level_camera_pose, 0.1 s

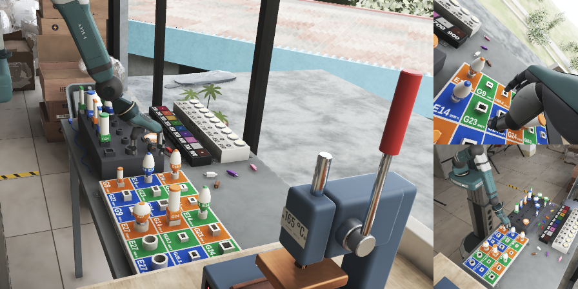R -152 607 1199, 0 100 0, 98 0 20, 42, tips 15 7 124, 15 85 126, 7 44 74. Base. Camera 787, 4 42 90, 100 -10 0
R462652550500600500598500520042t500500500i500500500m500500500 B500500500

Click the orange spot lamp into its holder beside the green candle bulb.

R461652563500600500596500528042
